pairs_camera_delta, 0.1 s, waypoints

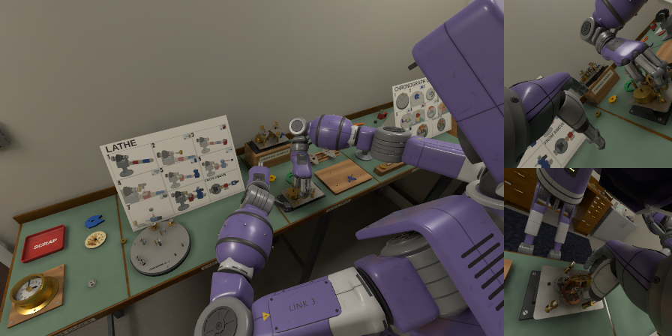R 184 76 892, 0 82 58, -1 58 -82, 43, tips 15 18 124, 24 76 125, 6 76 126, -10 40 66. L 32 60 826, -2 36 93, -9 93 -36, 96, tips 15 12 123, 24 -105 124, 6 -106 125, -10 -40 66. Base. Camera 713, 0 -74 -67

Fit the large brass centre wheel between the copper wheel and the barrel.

R: position x=+0 y=-27 z=-24 rotation rx=+0.2 ry=-0.6 rz=+0.6 grip=-1 thumb thumb_x=+0 thumb_y=+0 thumb_z=+0 index index_x=+0 index_y=+0 index_z=+0 middle middle_x=+0 middle_y=+0 middle_z=+0 ring ring_x=+0 ring_y=+0 ring_z=+0 | L: position x=+0 y=+0 z=-1 rotation rx=+0.0 ry=-0.1 rz=+0.1 thumb thumb_x=+0 thumb_y=+0 thumb_z=+0 index index_x=-1 index_y=+0 index_z=+0 middle middle_x=-1 middle_y=+0 middle_z=+0 ring ring_x=+0 ring_y=+0 ring_z=+0 | base forward=+0 left=+0 turn_left=+0.0
